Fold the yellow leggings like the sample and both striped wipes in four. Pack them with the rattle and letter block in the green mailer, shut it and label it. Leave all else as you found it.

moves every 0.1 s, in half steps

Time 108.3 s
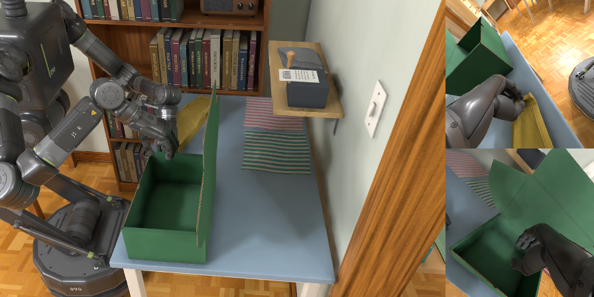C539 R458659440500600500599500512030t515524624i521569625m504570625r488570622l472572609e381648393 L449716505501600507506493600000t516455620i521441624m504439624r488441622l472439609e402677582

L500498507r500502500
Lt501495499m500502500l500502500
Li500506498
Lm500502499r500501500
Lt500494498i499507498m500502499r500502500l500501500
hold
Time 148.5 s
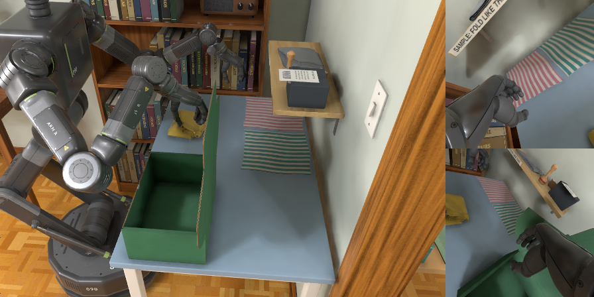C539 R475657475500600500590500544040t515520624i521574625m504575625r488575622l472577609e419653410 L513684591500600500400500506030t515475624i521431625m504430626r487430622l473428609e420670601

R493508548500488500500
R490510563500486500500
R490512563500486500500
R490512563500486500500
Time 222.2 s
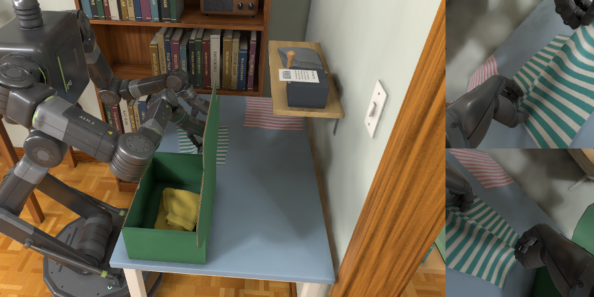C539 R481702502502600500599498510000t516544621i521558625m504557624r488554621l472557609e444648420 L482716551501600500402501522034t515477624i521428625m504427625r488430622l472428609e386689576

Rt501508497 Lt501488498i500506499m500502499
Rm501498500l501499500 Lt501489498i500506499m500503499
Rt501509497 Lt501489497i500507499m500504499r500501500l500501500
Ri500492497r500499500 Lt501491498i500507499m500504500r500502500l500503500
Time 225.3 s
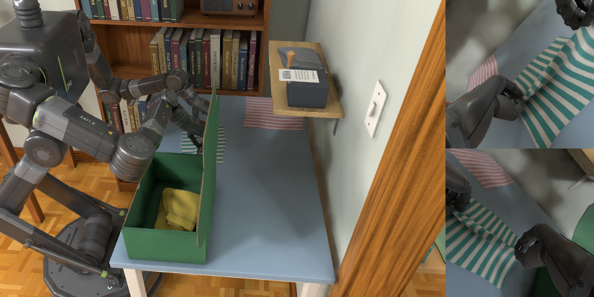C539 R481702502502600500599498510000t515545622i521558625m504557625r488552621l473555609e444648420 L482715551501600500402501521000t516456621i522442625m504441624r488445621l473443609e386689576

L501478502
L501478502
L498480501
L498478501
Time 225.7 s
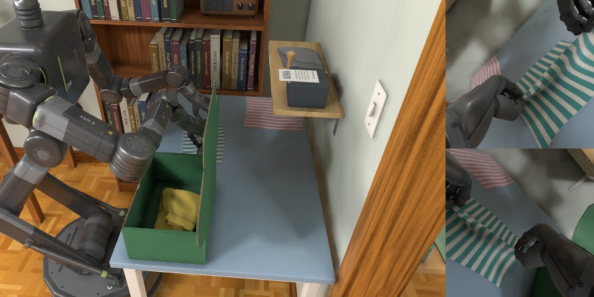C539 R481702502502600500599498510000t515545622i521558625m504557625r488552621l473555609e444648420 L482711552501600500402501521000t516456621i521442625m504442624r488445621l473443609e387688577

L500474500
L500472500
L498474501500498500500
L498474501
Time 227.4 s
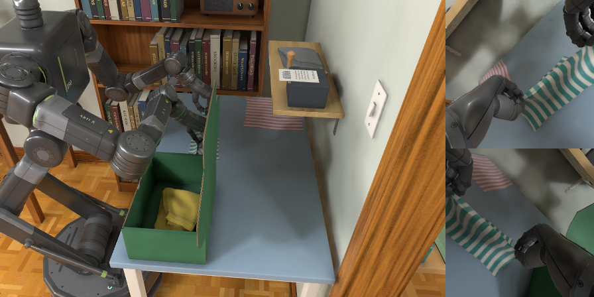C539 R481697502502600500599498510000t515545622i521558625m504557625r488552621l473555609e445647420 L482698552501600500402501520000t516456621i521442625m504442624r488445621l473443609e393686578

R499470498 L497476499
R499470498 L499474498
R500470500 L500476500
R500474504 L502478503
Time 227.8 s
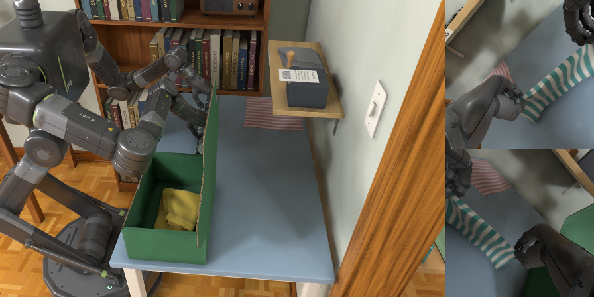C539 R481691502502600500599498510000t515545622i521558625m504557625r488552621l473555609e446645420 L482693553501600500402501519000t516456621i521442625m504442624r488445621l473443609e395685579

R502476508 L507482508500502500500
R504480511501502502500 L509482511
R504480511 L509484511501502502500
R504480511e509484516 L508484509
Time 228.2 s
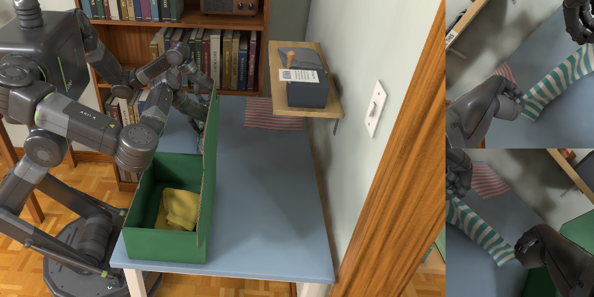C539 R482688504501600500600499509000t515545622i521558625m504557625r488552621l473555609e447643422 L484691555501600500402501520000t516456621i521442625m504442624r488445621l473443609e398684580

R503480510498502501500 L509484508
R506480510 L509482511
R504482511501502502500 L509484511500502500500
R507486512 L510488513
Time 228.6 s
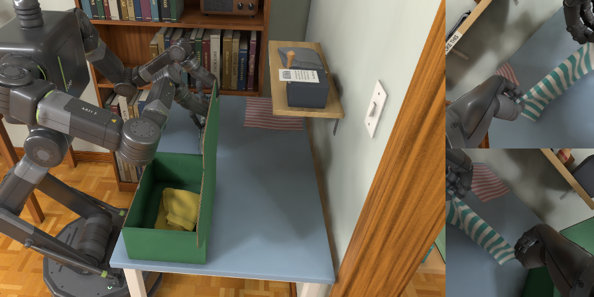C539 R483684507500600500600500508000t515545622i521558625m504557625r488552621l473555609e449640425 L486688557500600500402500522000t516456621i521442625m504442624r488445621l473443609e401682582

R507492512 L511494512500502500500
R510496513500502500500 L512498514
R510498513 L512496514500502500500
R509498516500502500500 L512496514
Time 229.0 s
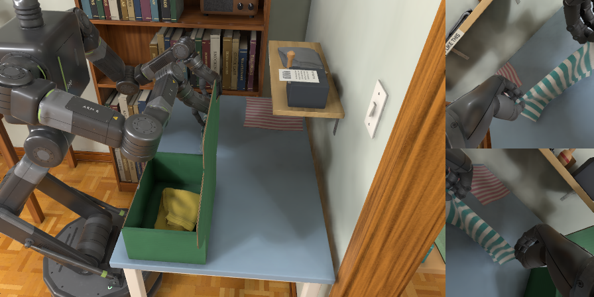C539 R485684510500600500600500507000t515545622i521558625m504557625r488552621l473555609e450640429 L489688560500600500403500522000t516456621i521442625m504442624r488445621l473443609e403681583

R508498514 L514496513502502499500
R508496514502502499500 L514498513502502499500
R510496513 L512498514
R510498513500504500500 L512498514500502500500
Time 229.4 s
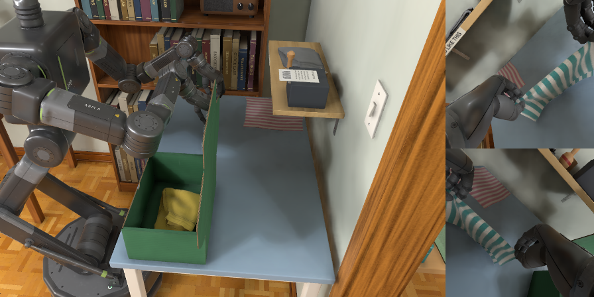C539 R487684513500600500600500506000t515545622i521558625m504557625r488552621l473555609e450640432 L492688563500600500403500524000t516456621i521442625m504442624r488445621l473443609e404679584

R510498513 L512496514
R503498510 L508496509500502500500
hold
hold
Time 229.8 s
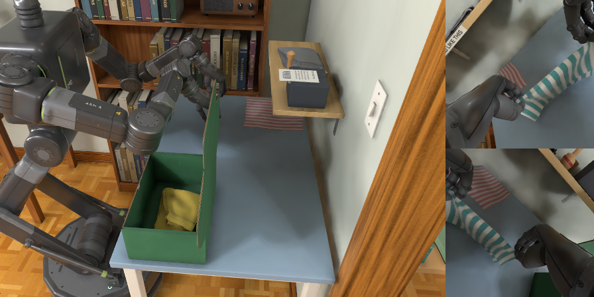C539 R488684515499600500600501505000t515545622i521558625m504557625r488552621l473555609e450640435 L494687565500600500403500525000t516456621i521442625m504442624r488445621l473443609e406678585

hold
hold
R499498498
L498498497
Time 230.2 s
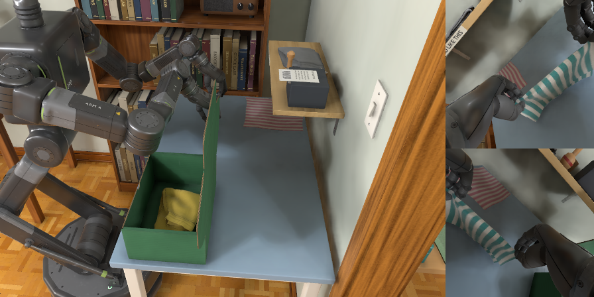C539 R488684515500600500600500505000t515545622i521558625m504557625r488552621l473555609e450640435 L494687565500600500403500525000t516456621i521442625m504442624r488445621l473443609e405678585

hold
L498498497
hold
hold
R490506499500500496500 L490506499498500497500
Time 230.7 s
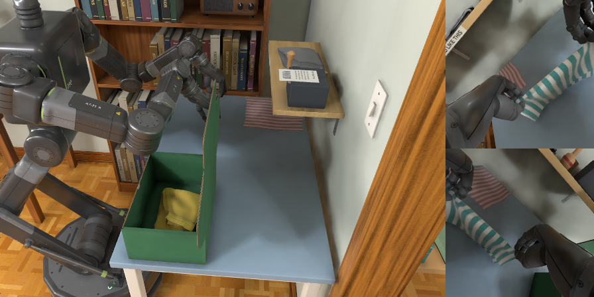C539 R488684515500600500600500505000t515545622i521558625m504557625r488552621l473555609e450640435 L494688565500600500403500525000t516456621i521442625m504442624r488445621l473443609e405678585

R484516500500500493500 L484514500498500492500
R478522501501500490500 L478518501498500492500e460520495
R479520500501500490500 L478516501500500491500
R478522499500500491500 L478518501498500492500
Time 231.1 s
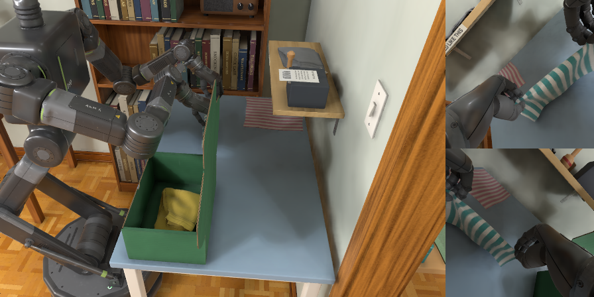C539 R485688515506600500600494505000t515545622i521558625m504557625r488552621l473555609e449643434 L490691565506600499403506525000t516456621i521442625m504442624r488445621l473443609e399682584

R478522499500500493500 L478518501498500492500
R475524500500500491500e496512500 L478518501497500490500
R473524501500500488500 L476520502498500488500
R471526502502500487500 L473524501498500488500
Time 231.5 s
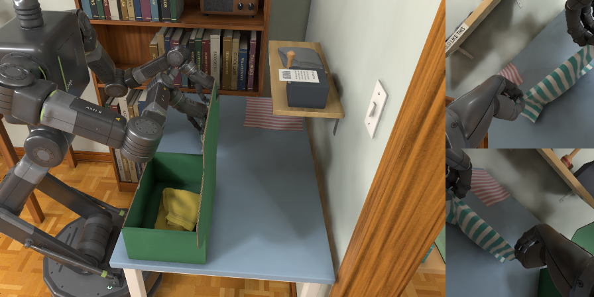C539 R481693516513599500599487505000t515545622i521558625m504557625r488552621l473555609e448645434 L486696566513599497404513525000t516456621i521442625m504442624r488445621l473443609e390685584

R470526501502500487500 L471522502498500488500
R470526501500500488500 L473524501499500489500
R470526501500500488500 L473524501499500489500
R471526502500500488500 L473524501498500488500
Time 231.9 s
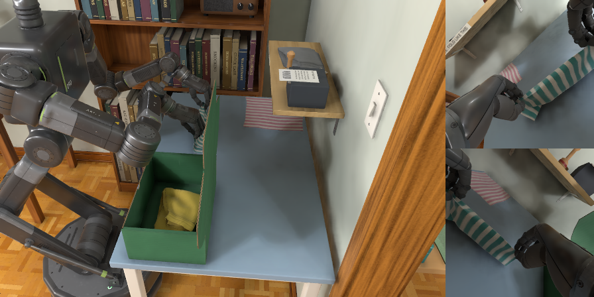C539 R476698516520598501598480505000t515545622i521558625m504557625r488552621l473555609e446650435 L482700566519598495405520524000t516456621i521442625m504442624r488445621l473443609e379687583

R471528502500500488500 L473524501498500488500
R471526502500500488500 L474522503496500489500
R473526501500500488500e492518509 L476524502496500489500
R475522500500500488500e492514509 L476520502497500490500
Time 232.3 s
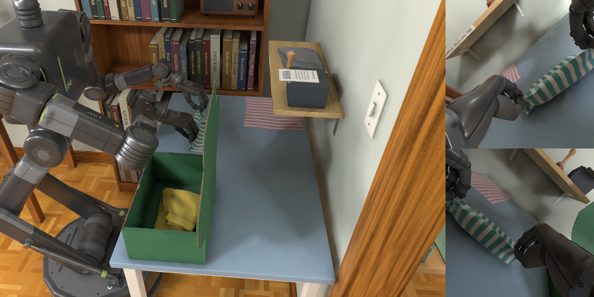C539 R470704517529596501596471505000t515545622i521558625m504557625r488552621l473555609e443654437 L476706567528596493407529524000t516456621i521442625m504442624r488445621l473443609e368688582

R475520500501500490500e492514509 L478518501499500489500
R475518500501500490500 L479514500500500491500
R478518501501500490500 L479514500498500492500
R478516501500500491500 L480512502498500492500
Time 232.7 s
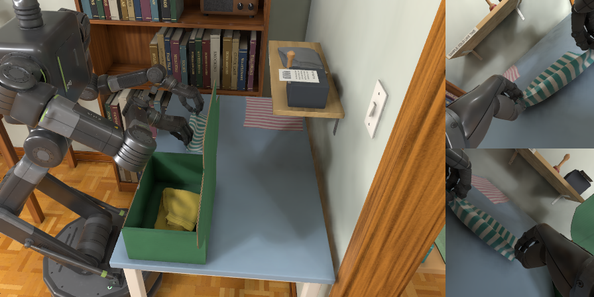C539 R466707517535594502594465504000t515545622i521558625m504557625r488552621l473555609e441658439 L473709567533594492409534523000t516456621i521442625m504442624r488445621l473443609e360687581

R478516501500500493500 L480512502497500490500
R475518500500500493500 L479514500497500490500
R475518500500500491500 L479514500498500492500
R478516501501500490500 L479514500498500492500
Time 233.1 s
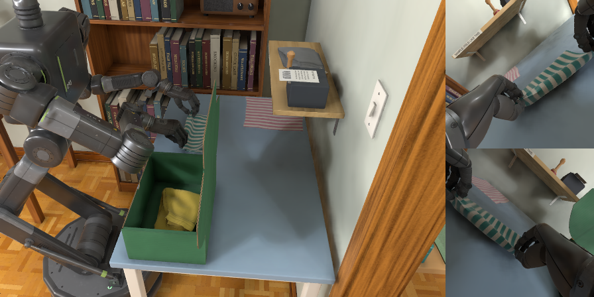C539 R461711518541591501591459504000t515545622i521558625m504557625r488552621l473555609e439661440 L468712568540591490412541523000t516456621i521442625m504442624r488445621l473443609e353686581

R478516501501500490500 L482514501500500491500
R486510499 L489510501
R495504499
hold
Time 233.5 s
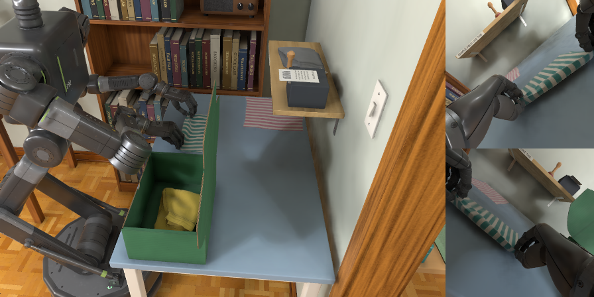C539 R459713518544590502590456504000t515545622i521558625m504557625r488552621l473555609e437663442 L466713568543590489413544522000t516456621i521442625m504442624r488445621l473443609e348684581

L501498497
hold
hold
hold
R502500499 L502500499
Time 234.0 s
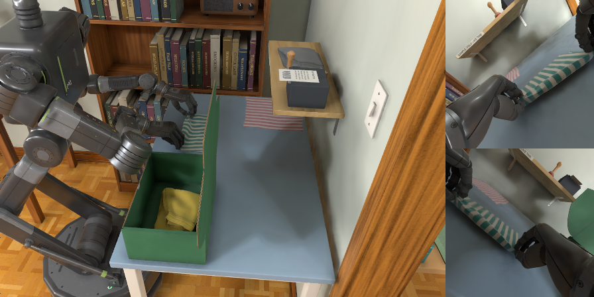C539 R459713518544590502590456504000t515545622i521558625m504557625r488552621l473555609e437664442 L466713568543590490413544522000t516456621i521442625m504442624r488445621l473443609e348684581

hold
L503498498
hold
hold
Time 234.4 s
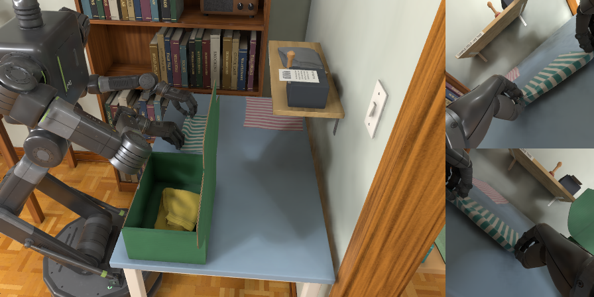C539 R459713518544590502590456504000t515545622i521558625m504557625r488552621l473555609e437664442 L467713568542590490413544522000t516456621i521442625m504442624r488445621l473443609e349684581

hold
R501500497 L497500499498500497500
R499502498 L494502501497500495500
L491504500499500494500
R497502499t501509497 L493504500499500494500
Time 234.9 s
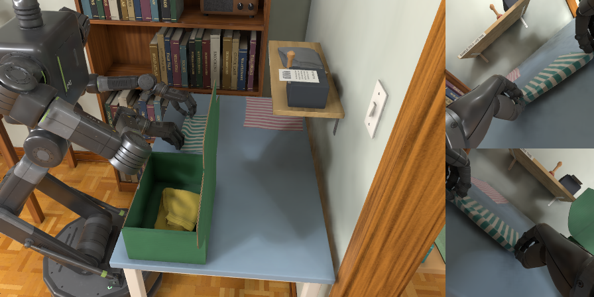C539 R459714518544590502590456504000t515545622i521558625m504557625r488552621l473555609e437664442 L466714569545589488414546522000t516456621i521442625m504442624r488445621l473443609e347683582

R499502498t501502499i500496498m500502500r499505501l499504501 Lt500499500i499503499m500498500r500496501l499496501
Rt500488502i500506500m500509501r500509500l498511501 Lt499512502i500493500m500491501r500490500l499489501
Rt500478503i500513500m500514501r500518500l500513500 L499498498t499521503i500487500m500487501r500489500l498485500
Rt499479502i500514500m500512500l501513499 Lt500520503i500487501r500491499l501488500
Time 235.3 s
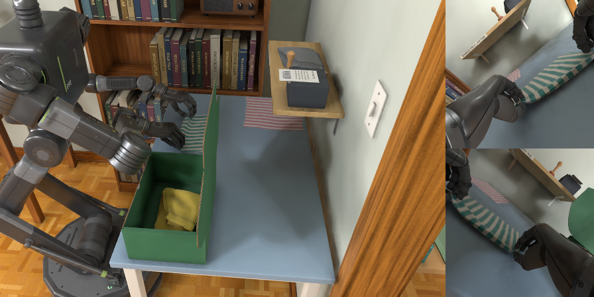C539 R458714518544590502590456504015t516535624i521563625m504565625r488562622l471565610e437664442 L465714569547588488415548522016t515466623i521436625m504433625r488436622l471433610e346682583

Ri500509500m500507500r500510500 Lt500512501r500491500l501493499
Rt500492500i500503500l500506500 L502500499500500500500t500507500
Rt500492501l500503500 Lt500507500
Lt500507501
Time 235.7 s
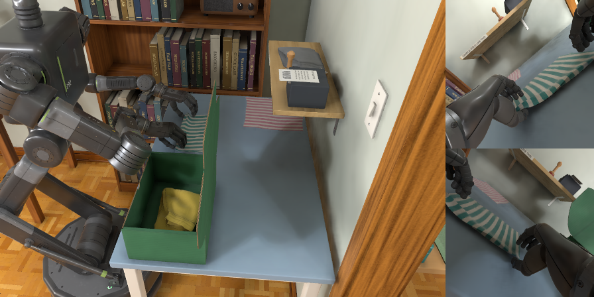C539 R458714518544590502590456504031t515526623i521572625m504572625r487572622l472574609e437664442 L465714569547587488415548522031t515474623i521429626m504428625r488428622l472426609e346682583

Rt499492501 Lt499508501
Rt499492501 L499502498
Rt499491501 Lt499508501
Lt499509502
Rt499490502
R499502498 L499502498t499510502
R498496497t500490502e504494502 L497498499
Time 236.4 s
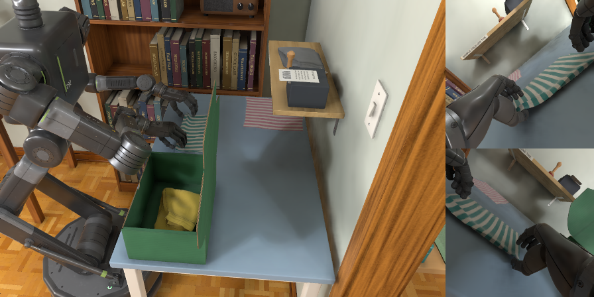C539 R459713518544590502590456504033t515523624i521572625m504572625r487572622l472575609e437664442 L465713569547587488415549522033t515476625i521429626m504428625r488428622l472426609e346682583

R496492498t500490501 L494492501t499511501e491498496
R495488499t500491501 L489488501e489496497
R495484499 L489484501t500507500e488496500
R496480498t500499500 L492480502t500503500
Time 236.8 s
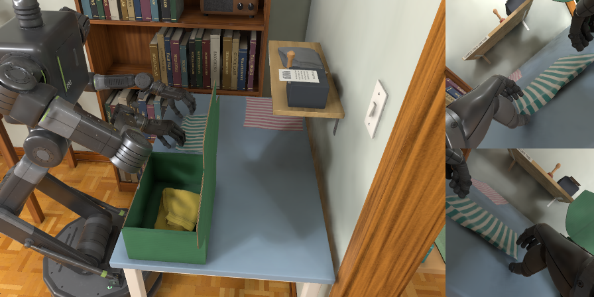C539 R457711518544590502590456504043t515514626i521572625m504572625r487572622l472575609e438663442 L463711569547588488415548522043t514486625i521429626m504428625r488428622l472426609e344682582

R498480497t500506499 L494478501500502500500t501495499
R507478492500500509500t500507499 L498478501504510507500t501493499
R515474489500498516500 L504476500508518514500t500493499
R523472487499498522500 L512472500508522518500
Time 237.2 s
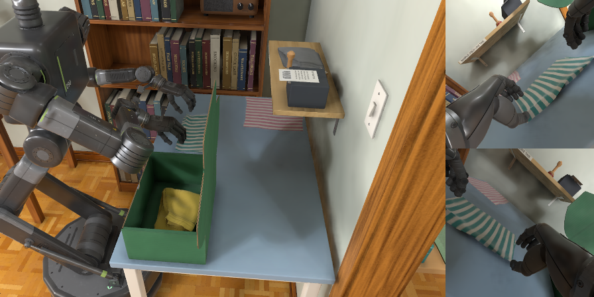C539 R458707517539592502592461505037t515520625i521572625m504572625r487572622l472575609e439661440 L463707570542590487415544528037t515480624i521429626m504428625r488428622l472426609e345680588

R523472487500498523500 L511472499509524520500t500498500
R523472484500500523500t500501500e517474477 L511472499509524520500
R522474485500498523500e516474479 L510472497509524520500
R522474485500498523500e516474479 L511472499509524520500
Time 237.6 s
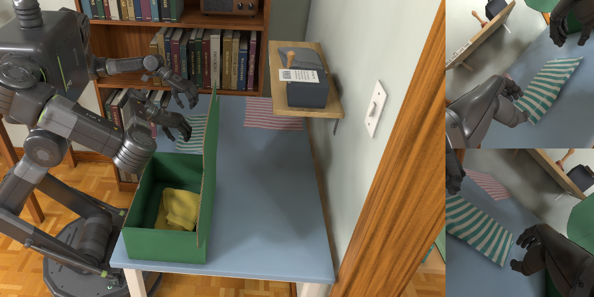C539 R462702514522598501597478506036t515521625i521572625m504572625r487572622l472575609e442656435 L464702570526596488416529546035t515478624i521429626m504428625r488428622l472426609e356675600

R518476487499498522500 L509474500508522518500
R513482490499500514500 L504482500505514513500
L501490497
hold
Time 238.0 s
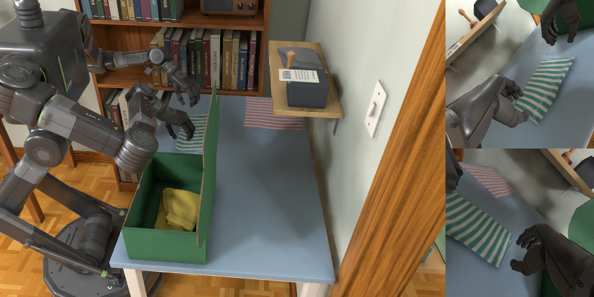C539 R464699513514599501599486506036t515521625i521572625m504572625r487572622l472575609e444653432 L465699570517598489418521554035t515478624i521429626m504428625r488428622l472426609e364670607

R499498498
hold
R511502503501500502500t500501500i500499500m500499500r500499500l500499500
R528508509500502504500
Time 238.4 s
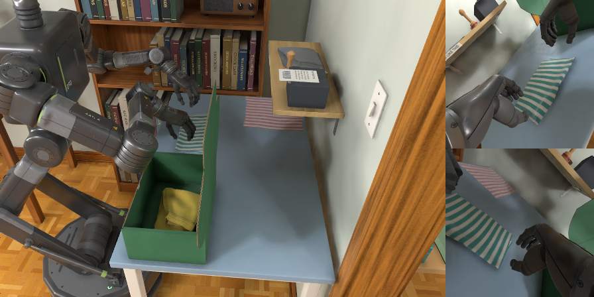C539 R465700514513599501599487506035t515522625i521571625m504572625r487572622l472574609e444653432 L465699570518598489418521553035t515478624i521429626m504428625r488428622l472426609e364670607

R540512514500504507500
R545512518500504507500
R545514518500502507500
R547514517500502507500 L500498500500502500500
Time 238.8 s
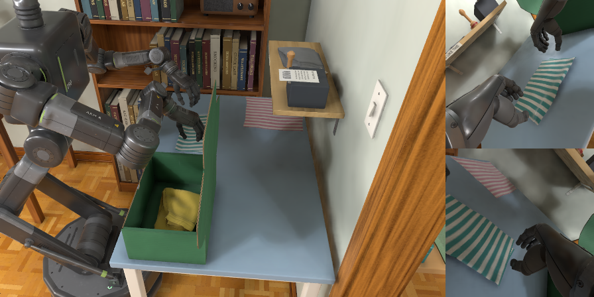C539 R473702517508600500600492504034t515522625i521571625m504571625r488571622l472574609e444653436 L465699570518598489418521553035t515478624i521429626m504428625r488428622l472426609e364670607

R546512515500502509500e504490523
R546512515502504508500e505488525
R547512517501504506500
R544514516500502507500
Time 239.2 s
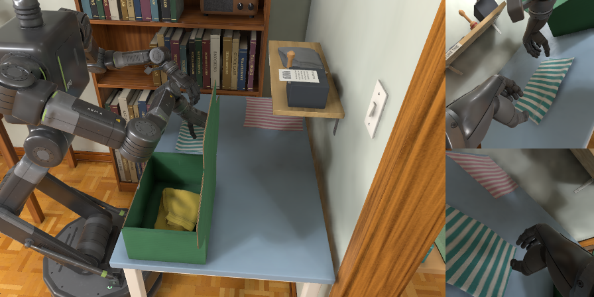C539 R482705520503600500600497502034t515522625i521571625m504571625r488571622l472574609e445651441 L465699570517598488419521554035t515478624i521429626m504428625r488428622l472426609e364670607

R537514513500502507500
R524516505
R513518502
R508520498
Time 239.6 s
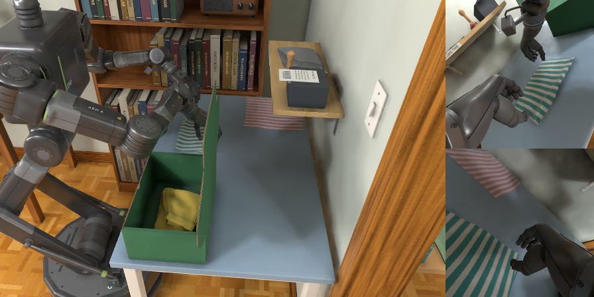C539 R487709523499600500600501501034t515522625i521571625m504571625r488571622l472574609e445651445 L465699570517598488419521554035t515478624i521429626m504428625r488428622l472426609e364670607

R510520497501500502500
R510520497
R511518499501500502500
R509518500
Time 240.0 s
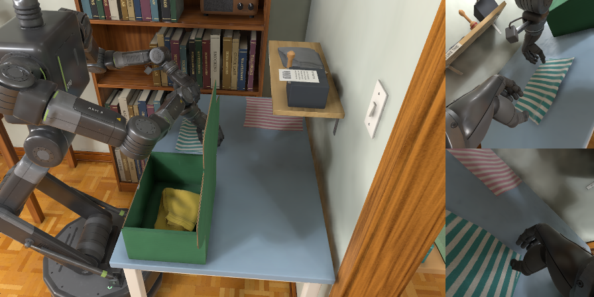C539 R489713522498600500600502501034t515522625i521571625m504571625r488571622l472574609e444653446 L465699570517598488419521554035t515478624i521429626m504428625r488428622l472426609e364670607

R506514499501500502500
hold
hold
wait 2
R499502498
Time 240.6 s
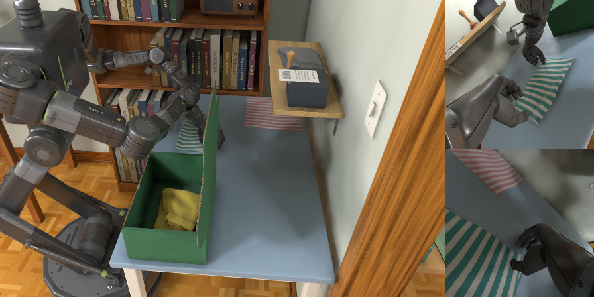C539 R490715522497600500600503501034t515522625i521571625m504571625r488571622l472574609e443653446 L465699570517598488419521554035t515478624i521429626m504428625r488428622l472426609e364670607

R499506498
R499508498
R500506500
Rt500501500
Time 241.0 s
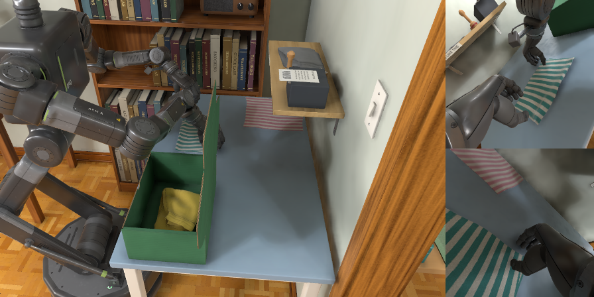C539 R490716523497600500600503501034t515522625i521571625m504571625r488571622l472574609e443654447 L465699570517598488419521554035t515478624i521429626m504428625r488428622l472426609e364670607

hold
hold
R498504497t501503499r500496500l500495500
R495504496t501508499i500498500m500498500r500494500l500494500 L501498497
R495504496t501513497i500495499m500497499
